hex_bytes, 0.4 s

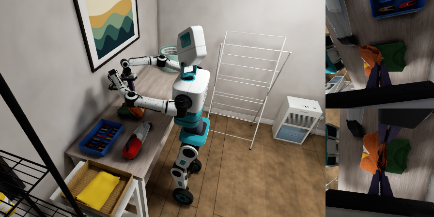R -256 921 1381, 18 98 -9, -92 20 34, 5. L -294 920 1277, 25 96 13, -92 20 33, 6. Base. Camera 1111, 0 62 78, 100 0 0

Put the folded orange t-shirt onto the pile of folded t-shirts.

7FB8F58B17B38017F9FFF81D8FA8AE7B4808812F59800800800
